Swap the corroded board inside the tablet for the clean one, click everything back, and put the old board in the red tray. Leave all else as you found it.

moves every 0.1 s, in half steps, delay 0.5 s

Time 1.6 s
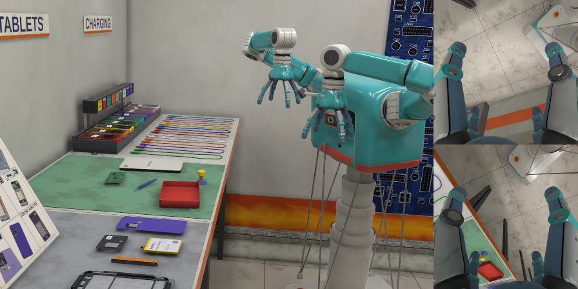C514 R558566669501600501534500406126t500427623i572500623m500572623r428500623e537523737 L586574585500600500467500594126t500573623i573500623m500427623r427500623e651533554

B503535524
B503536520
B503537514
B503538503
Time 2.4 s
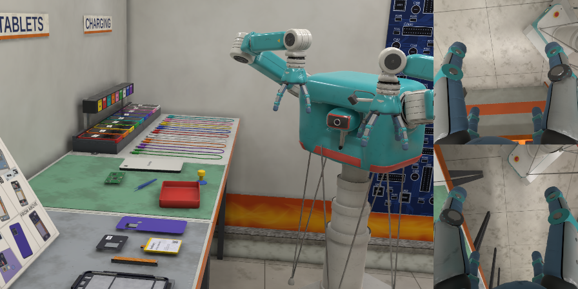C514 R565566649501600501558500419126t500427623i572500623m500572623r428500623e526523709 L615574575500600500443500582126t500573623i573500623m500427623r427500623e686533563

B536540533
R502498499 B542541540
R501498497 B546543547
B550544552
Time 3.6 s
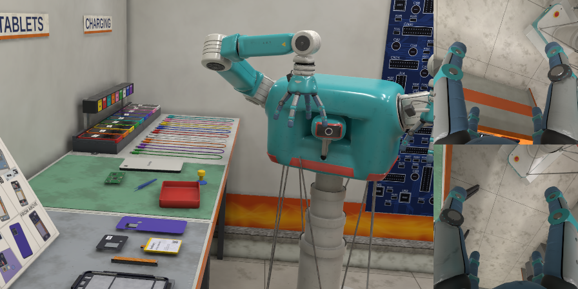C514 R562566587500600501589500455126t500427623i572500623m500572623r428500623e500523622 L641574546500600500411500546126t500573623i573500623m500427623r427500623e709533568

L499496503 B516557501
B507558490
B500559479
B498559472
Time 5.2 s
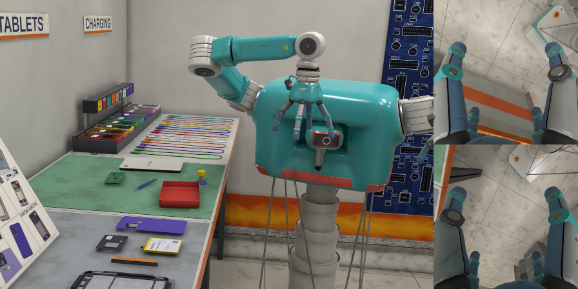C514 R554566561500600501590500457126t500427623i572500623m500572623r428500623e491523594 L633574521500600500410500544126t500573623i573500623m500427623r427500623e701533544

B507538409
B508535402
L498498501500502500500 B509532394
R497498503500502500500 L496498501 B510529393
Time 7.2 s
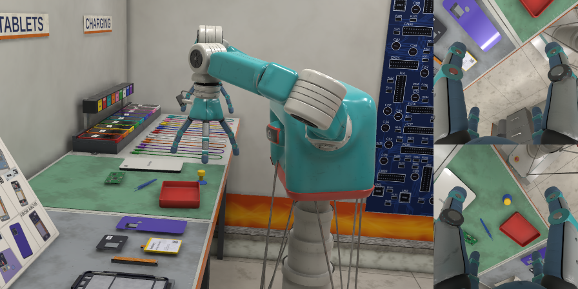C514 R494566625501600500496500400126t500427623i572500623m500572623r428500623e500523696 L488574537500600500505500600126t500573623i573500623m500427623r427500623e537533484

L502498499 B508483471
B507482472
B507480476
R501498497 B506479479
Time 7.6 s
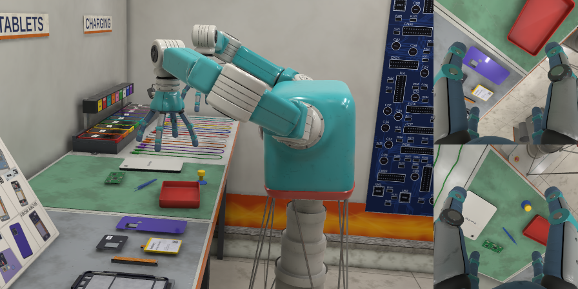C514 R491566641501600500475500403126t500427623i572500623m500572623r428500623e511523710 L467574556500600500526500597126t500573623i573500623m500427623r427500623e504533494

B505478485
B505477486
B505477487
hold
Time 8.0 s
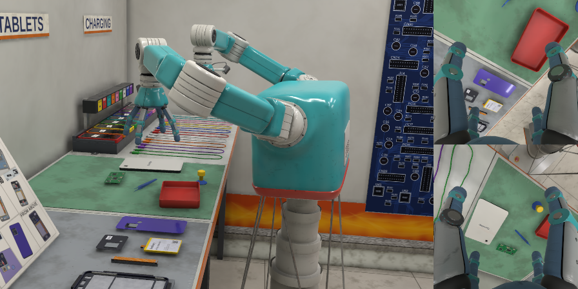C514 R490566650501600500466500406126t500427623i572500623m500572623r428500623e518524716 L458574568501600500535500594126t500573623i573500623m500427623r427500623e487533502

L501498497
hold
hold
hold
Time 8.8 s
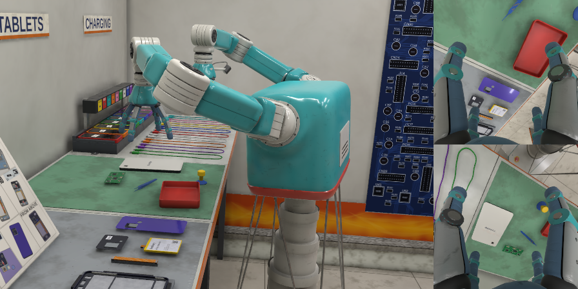C514 R490566653501600500462500407126t500427623i572500623m500572623r428500623e520524717 L455574572501600500538500592126t500573623i573500623m500427623r427500623e482533505

Rt500506503i497500502m500497502r503500502
Rt500526508i483500506m500483506r517500506
R499498498t500554507i464500509m500464509r536500509 L501498496
R497500497500498500500t500575495i454500507m500454507r546500507 L501500496500498500500
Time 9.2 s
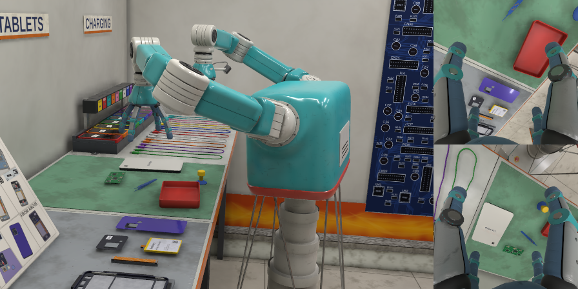C514 R490566653501600500462500407126t500427623i572500623m500572623r428500623e520524718 L455574572500600500539500592126t500573623i573500623m500427623r427500623e482533505

Rt500573480i458500502m500458502r542500502 L507496495
hold
R501498502t500523486i488500499m500488499r512500499 L499498503500502500500
R499498503500502500500t500505496i497500499m500499500r503500499
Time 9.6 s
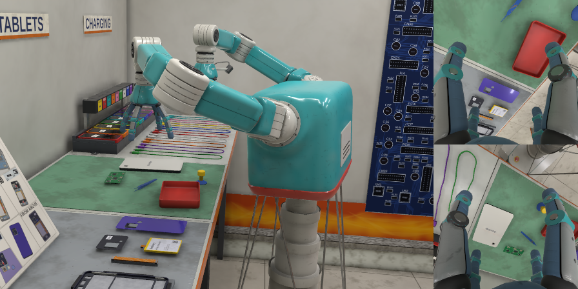C514 R491566653501600500462500408097t500450631i560500628m500560628r440500628e521524717 L455574572501600500539500592126t500573623i573500623m500427623r427500623e482533505

Rt500499500i495500493m500492493r505500493 L501498502
R504496501t500490506i491500478m500490477r509500478 L503496501
Rt500483509i498500465m500492463r502500465
Rt500484508i504500469m500499464r496500469
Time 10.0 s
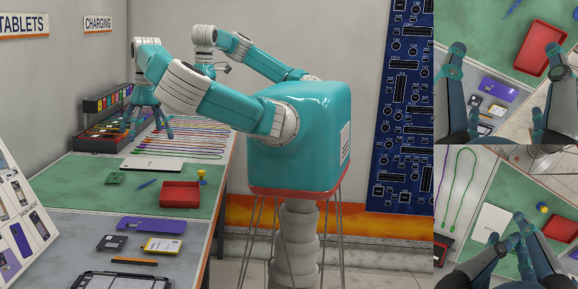C514 R490566652501600500463500407000t500518615i521500631m500524631r479500631e520524717 L455574571500600500538500592126t500573623i573500623m500427623r427500623e483533505

Rt500486507i509500479m500495471r491500479
Rt500496501m500503490
Rt500498500i504500496m500503497r496500496
Rt500498500m500502499
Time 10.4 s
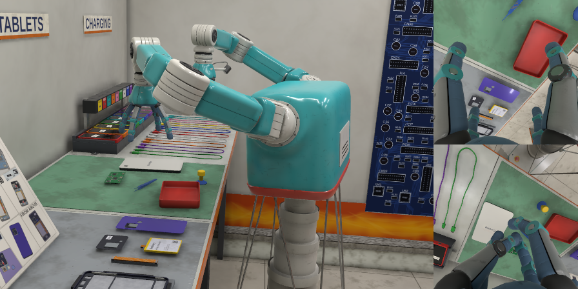C514 R490566653501600500462500407000t500515616i510500613m500522620r490500613e520524718 L455574572500600500538500592126t500573623i573500623m500427623r427500623e482533505

Li502500499r498500499
Li508500496r492500496
Li514500492r486500492
Li516500490r484500490
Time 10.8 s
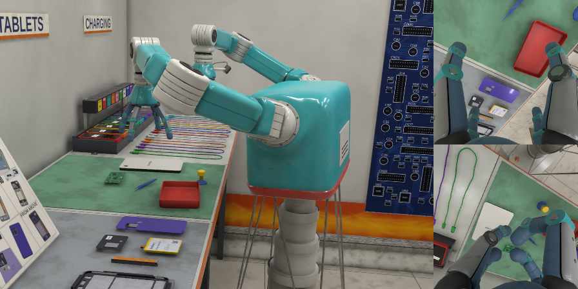C514 R490566653501600500462500407003t500502623i518500592m500518593r482500592e520524718 L455574572500600500538500592126t500573623i573500623m500427623r427500623e482533505

Li517500489r483500489
hold
Li508500494r492500494
hold
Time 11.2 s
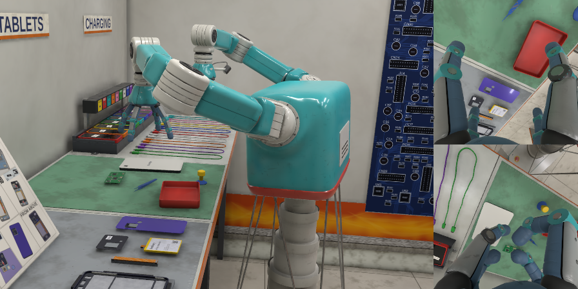C514 R490566653501600500462500407006t500500623i519500591m500519591r481500591e520524718 L455574572500600500538500592126t500573623i579500620m500427623r421500620e482533505

hold
R490506520501492502500 L501504516500498500500
R471518552500476506500 L502516542500494500500i502500498r498500498
R459526571499468511500 L502526567500490500500
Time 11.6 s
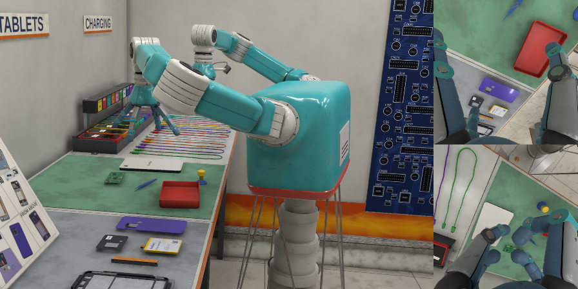C514 R490566653501600500462500407006t500500623i519500591m500519591r481500591e520524718 L455574572500600500538500592126t500573623i596500609m500427623r404500609e482533505

R457526572500466513500 L505532581500488500500
R460524569500466513500 L505536587500490500500
R463522566500464513500 L506538591500490500500
R465522563500464513500 L504538592501490502500e452508580
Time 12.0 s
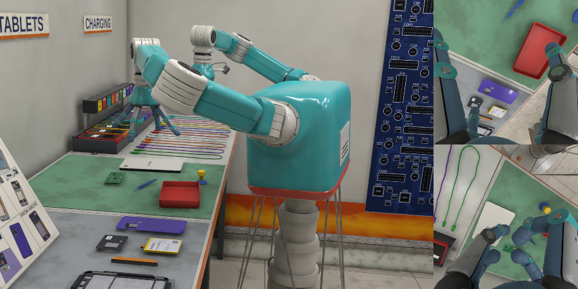C514 R487568658499600500470499404006t500500623i519500591m500519591r481500591e521526722 L455576576500600500536500593126t500573623i594500610m500427623r406500610e479533508

R466520560499466511500 L504536590501490502500e459506582
R468518555499466511500 L505536589500490500500
R470518553500466513500 L506538591502490499500
R471518550500466513500e523518530 L504538592503488501500
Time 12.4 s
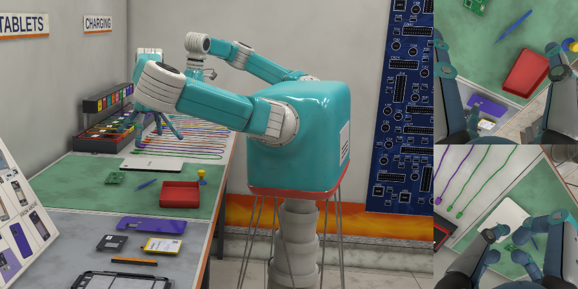C514 R478574673490599497497497400006t500500623i519500591m500519591r481500591e525534733 L456584595501600500529500596126t500573623i594500610m500427623r406500610e467536523

R474514547502464512500e522516526 L505536589501490502500
R477514544502464512500 L505536589500490500500
R480512539499466511500 L504536590500490500500
R481512536499466511500 L504536590501490502500
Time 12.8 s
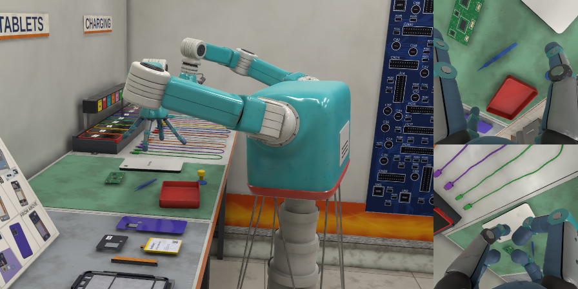C514 R470579686482598493523497403006t500500623i519500591m500519591r481500591e529541741 L457593615501600500521500598126t500573623i594500610m500427623r406500610e458539542

R483510531500466513500 L505536589501490502500
R486508526500466513500 L506532578503490501500
R489506523500464513500 L503524558503490501500
R491504518499464511500 L503512533500492500500
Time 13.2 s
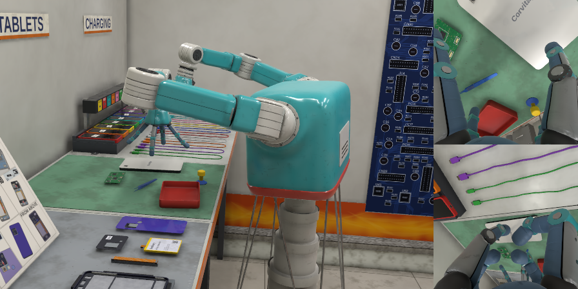C514 R464583696476596487548500412006t500500623i519500591m500519591r481500591e533545746 L458602635501600499513501599126t500573623i594500610m500427623r406500610e455543562

R494502513499466511500 L502502512500496500500
R498500507501476508500 L503498501
R501496502501488504500
R502496499
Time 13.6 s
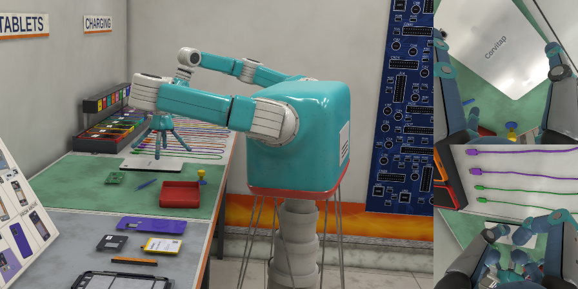C514 R461586702472594480569505428006t500500623i519500591m500519591r481500591e536550749 L459609652500600500505500600126t500573623i594500610m500427623r406500610e456548579

hold
hold
hold
hold
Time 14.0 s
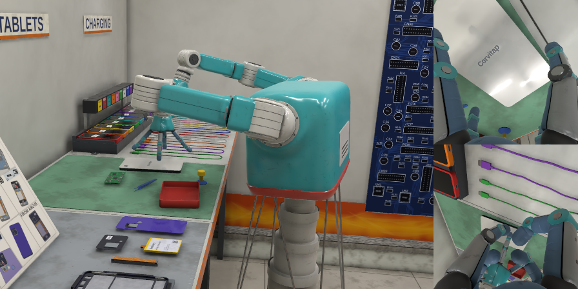C514 R459586704471592475581510442006t500500623i519500591m500519591r481500591e538552751 L459610654500600500503500600126t500573623i594500610m500427623r406500610e457549581

R503494497 L502494499
hold
hold
hold
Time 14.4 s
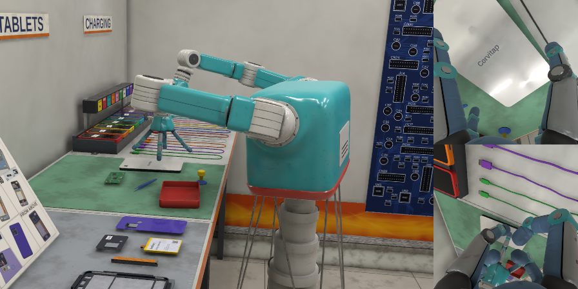C514 R459586704471592475581510442006t500500623i519500591m500519591r481500591e537552751 L459610654500600500503500600126t500573623i594500610m500427623r406500610e457549581

L499516498500502500500
L497534499500504500500
L498536501
L500528500
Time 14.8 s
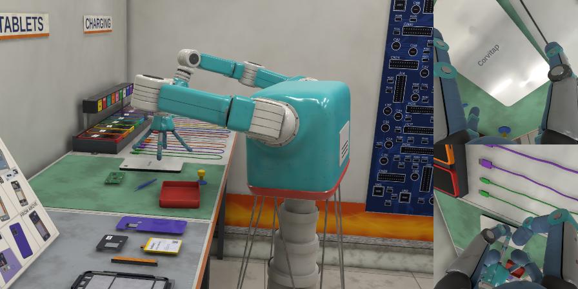C514 R460586703471592475581510442006t500500623i519500591m500519591r481500591e537552750 L459610654500600500503500600126t500573623i594500610m500427623r406500610e457549581

L502522499
L502516499
L502510499
L502506499
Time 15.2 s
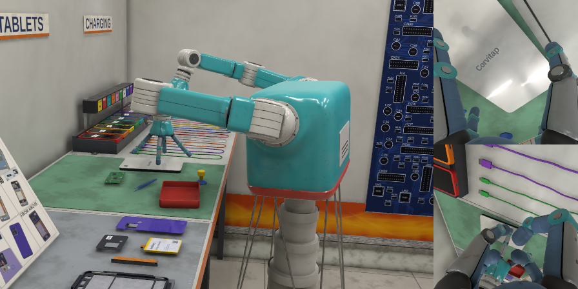C514 R460586703471592475581510442006t500500623i519500591m500519591r481500591e537552750 L459615654500600500505500600126t500573623i594500610m500427623r406500610e457552581

hold
hold
L502498499t500496500i502500498m500504500r498500498
Lt500490500m500510500
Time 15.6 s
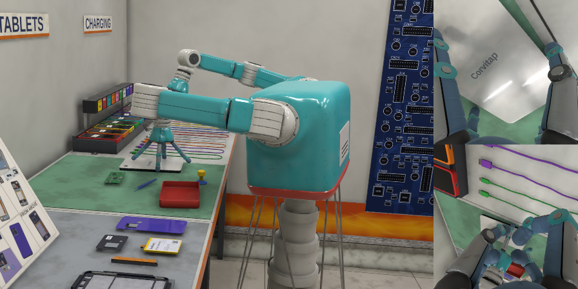C514 R460586703471592475581510442006t500500623i519500591m500519591r481500591e537552751 L459620654500600500505500600126t500573623i594500610m500427623r406500610e456555581

Lt500496501i501500499m500507502r499500499
Lt500493502i499500501m500510503r501500501
Lt500491503i496500503m500514504r504500503
Li494500504r506500504
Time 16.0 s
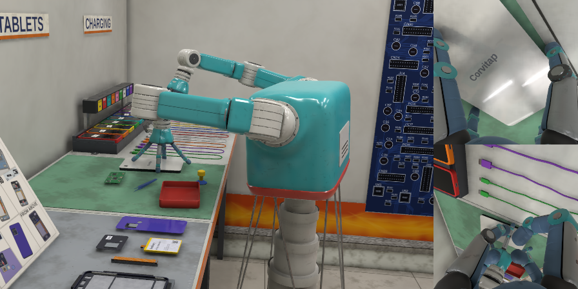C514 R460586703471592475581510442006t500500623i519500591m500519591r481500591e537552751 L459620654500600500505500600126t500572623i594500610m500428623r406500610e456555582

L504496499t500490502i494500505m500515503r506500504
L510496499t500490502i494500504r506500504
L520498497i494500504r506500504
L530498496r506500503
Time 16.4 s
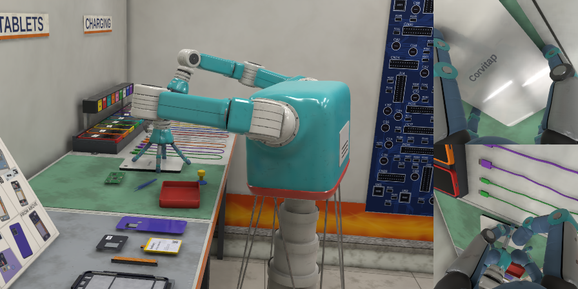C514 R460586703471592475581510442006t500500623i519500591m500519591r481500591e537552751 L459620654500600500505500600122t500568624i593500612m500433624r407500612e456555582

L537498496500498500500i494500504r506500503e501492502
L539498495r506500503e501492502
Re502494499 L539498495r505500503e501498502
L534498495e501500502
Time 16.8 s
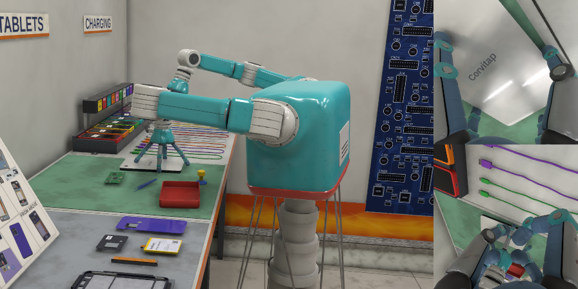C514 R459586703471592475581510442006t500500623i519500591m500519591r481500591e537552751 L460620654500600500505500600121t500567624i587500616m500433624r415500617e456555581

L528498497t500493501i497500502m500511502e501500502
L518498498t500498501i499500500m500504501r499500499
Lt500501500i501500500m500499500
Lt500502500m500498500r498500499
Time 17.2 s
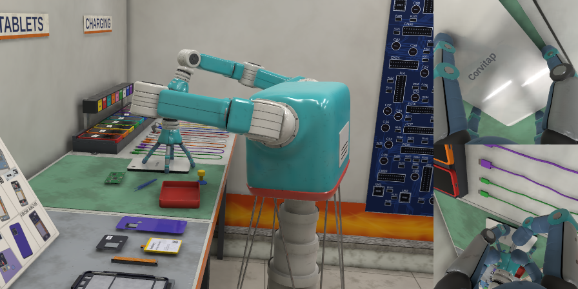C514 R460586704471592475581509442006t500500623i519500591m500519591r481500591e538551750 L467620653499600500504500600121t500567624i586500617m500433624r421500620e456553581

Lt500502500i499500501m500498500
Li499500501
R502498499
L500494500i499500500
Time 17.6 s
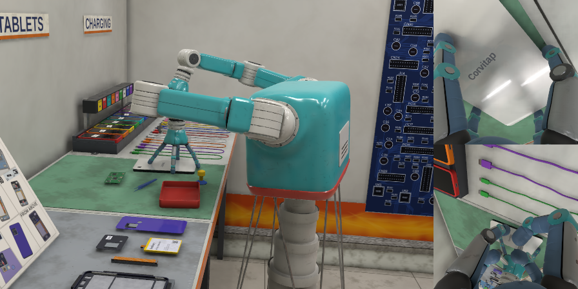C514 R460586704471592475581510442006t500500623i519500591m500519591r481500591e538551751 L471620652499600500504500600123t500569623i586500616m500433624r422500621e457553582

L500486500
L500476500i498500501
L502464499t500501500i504500497m500499500r494500496
L502452499i511500492m500498500r489500493
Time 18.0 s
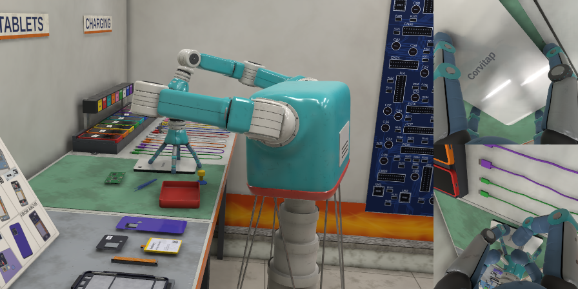C514 R460586703471592475581510442006t500500623i519500591m500519591r481500591e538551751 L471620652500600500504500600126t500571623i587500616m500430624r420500620e457553582

L502446499t500502500r489500493
L502464499i508500494m500498500r490500493
Lr492500494
Li504500497
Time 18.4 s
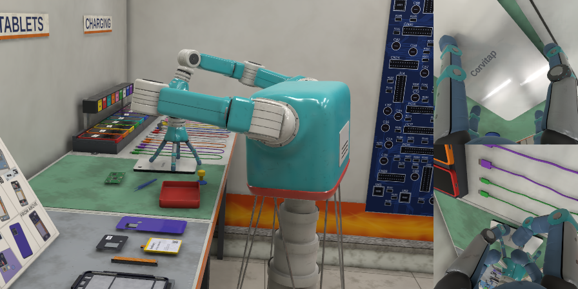C514 R460586704471592475581510442006t500500623i519500591m500519591r481500591e538551751 L471616652500600500504500600126t500571623i582500619m500430624r420500620e457551581

hold
Lt500499500
Lt500485505i493500506m500508503r509500507
Lt500457508i470500517m500520506r533500519
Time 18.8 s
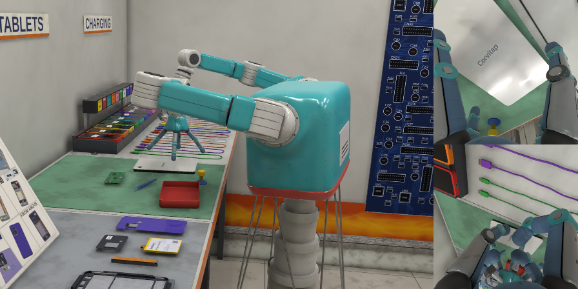C514 R460586704471592475581510442006t500500623i519500591m500519591r481500591e538551751 L471609652500600500504500600126t500573623i592500612m500427624r408500612e457547581

Lt500432502i446500521m500538508r558500523
Lt500417482i437500515m500546505r566500516
L502496499t500440479i455500506m500535502r550500507
Lt500468483i479500501
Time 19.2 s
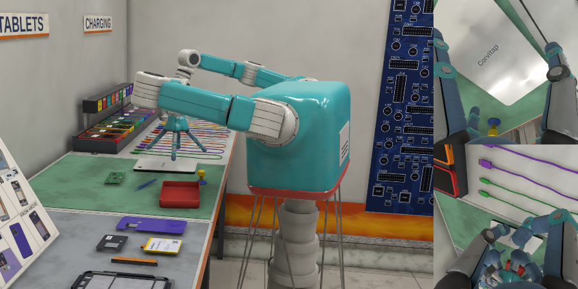C514 R460586704471592475581510442006t500500623i519500591m500519591r481500591e538551751 L471609652500600500504500600126t500570624i593500611m500428624r405500610e457547581

Lt500489492i494500500
Lt500499499i490500496m500510497r511500496
Lt500505503i491500488m500512487r510500487
Lt500515508i490500472m500510471r508500472
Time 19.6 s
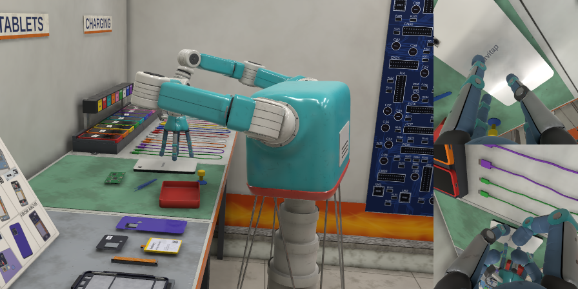C514 R460586704471592475581510442006t500500623i519500591m500519591r481500591e538551751 L471609652500600500504500600005t500488619i531500633m500469632r466500633e457547581

Lt500517509i502500466m500503463r497500465
Lt500515508i507500471m500506466r492500471
Lm500504476
Lt500505502i503500492m500498492r497500494
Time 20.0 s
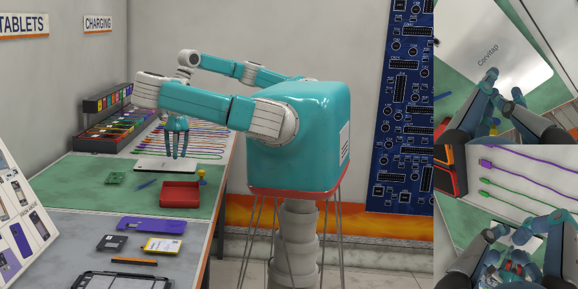C514 R460586704471592475581510442006t500500623i519500591m500519591r481500591e538551751 L471609652500600500504500600000t500481614i516500629m500478630r484500628e457547581

Lt500504501i503500497m500497498r498500498
R501498497 L501498497502496499500
R499502490499494503500 L497496492502484499500
R497506478499488504500 L492492488503472497500
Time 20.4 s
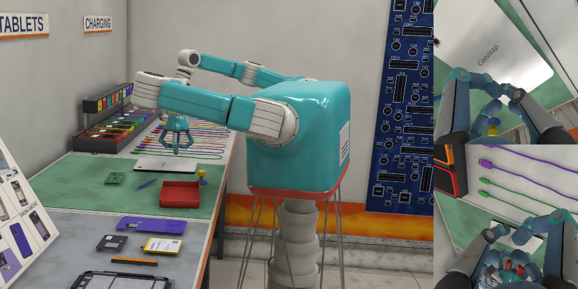C514 R460586704471592475581510442006t500500623i519500591m500519591r481500591e538551751 L471609652500600500504500600000t500496622i517500594m500484593r483500593e457547581

R494510470500484506500 L488490483502466495500
R491512463500484506500 L486488479502466495500
R493514460499484504500 L485488480505466496500
R493514462499484504500 L485488480505466496500
